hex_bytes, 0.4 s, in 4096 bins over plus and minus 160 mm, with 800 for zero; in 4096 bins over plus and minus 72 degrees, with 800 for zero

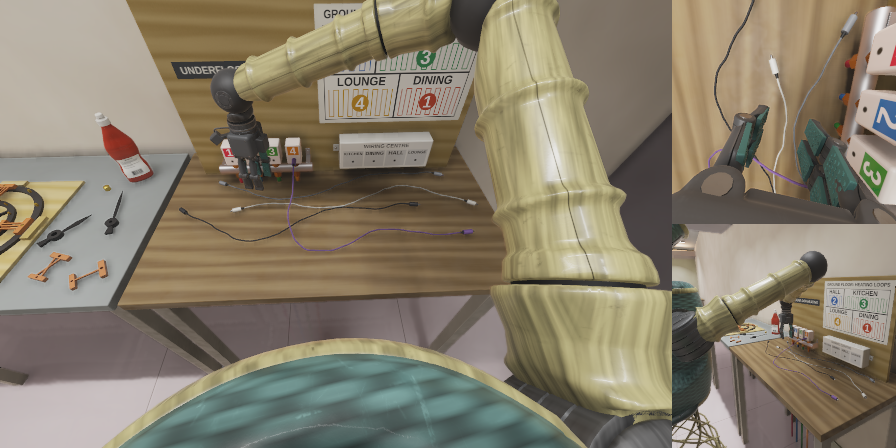R -216 481 586, 1 100 0, 21 0 98, 50. Base. Head -12 49. Camera 594, 0 76 65, 100 0 0

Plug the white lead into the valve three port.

A4B7019A47FF80951E8FE800800800800800
